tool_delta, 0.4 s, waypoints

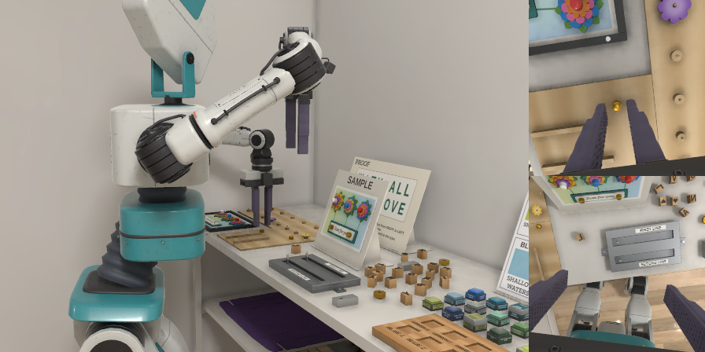R 80 144 1433, 0 100 0, 16 0 -99, 128. L -7 415 1763, 0 100 0, 90 0 43, 27. Base. Camera 448, 0 15 99, 100 0 0

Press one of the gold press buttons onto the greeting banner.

L499499518 B500500500
